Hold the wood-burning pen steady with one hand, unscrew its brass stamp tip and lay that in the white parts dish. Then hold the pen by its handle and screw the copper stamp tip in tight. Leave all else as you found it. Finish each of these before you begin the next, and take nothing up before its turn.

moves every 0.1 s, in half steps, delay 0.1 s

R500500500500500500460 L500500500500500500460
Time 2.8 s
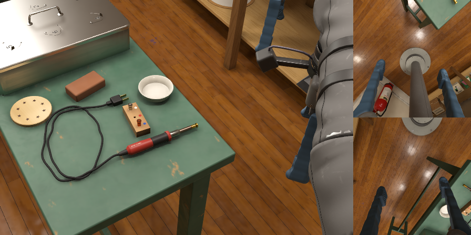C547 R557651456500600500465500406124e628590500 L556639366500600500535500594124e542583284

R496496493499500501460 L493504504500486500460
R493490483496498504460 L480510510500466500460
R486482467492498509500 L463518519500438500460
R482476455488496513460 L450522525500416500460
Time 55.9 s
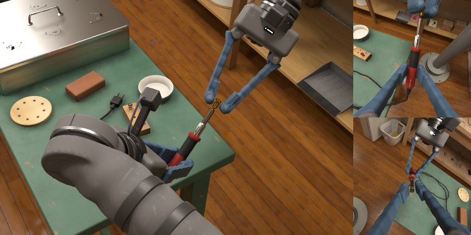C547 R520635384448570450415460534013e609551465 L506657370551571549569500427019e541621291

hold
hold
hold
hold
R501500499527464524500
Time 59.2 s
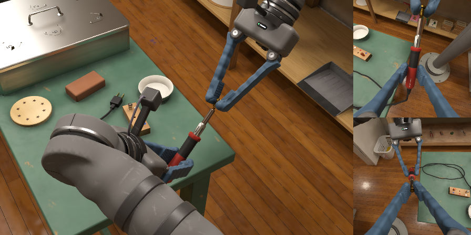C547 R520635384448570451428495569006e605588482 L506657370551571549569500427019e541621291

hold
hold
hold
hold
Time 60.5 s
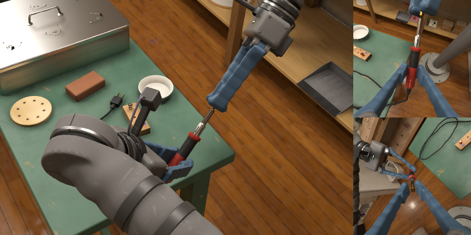C547 R520635384448570451520566572014e606582482 L506657370551571549569500427019e541621291

R500500500425600430500e502478496
R500500500425598430500e503478495
R500500500426598429500
R500500500426598429500
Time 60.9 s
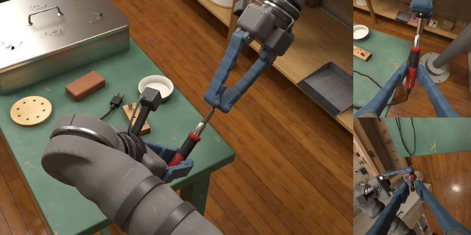C547 R520635384448569450577564507014e606578481 L506657370551571549569500427019e541621291

R500500500426598429500
R500500500426600429500
R501500501426600429500e503472492
R500498500426600429500e504468489
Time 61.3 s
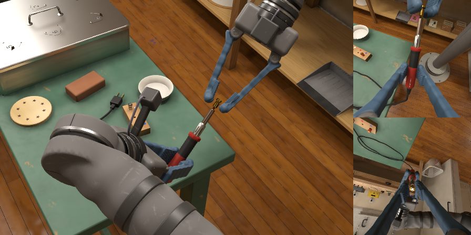C547 R520635384448570451581521444014e606575480 L506657370551571549569500427019e541621291

R500500500426598429500e504468489
R500500500425598430500e504468486
R500500500425598430500
R500500500426600429500
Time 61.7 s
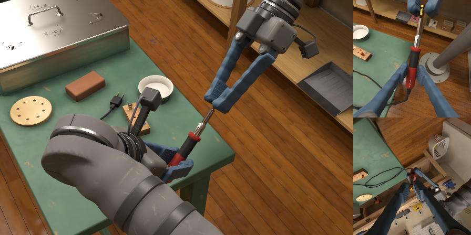C547 R520635384448570451528459413014e607570478 L506657370551571549569500427019e541621291

R500500500426600429500
R500500500426600429500e504454475
R501500499425598430500e506450471
R501500501425598430500
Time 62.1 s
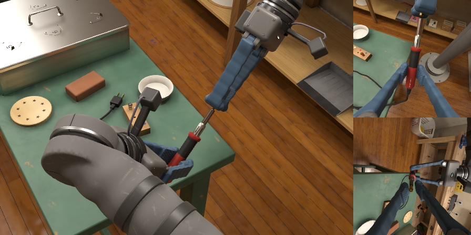C547 R520635384448570451447428455014e608560473 L506657370551571549569500427019e541621291

R501500501426598429500
R500498500430594433485
R500500500453566453500
hold
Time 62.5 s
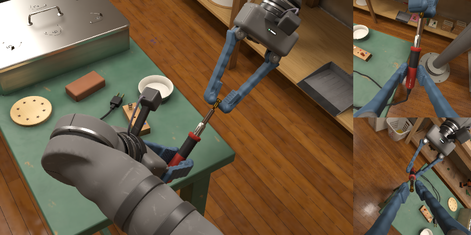C547 R520635384448569450415455527014e609552466 L506657370551571549569500427019e541621291

hold
hold
hold
R500500500525466526500
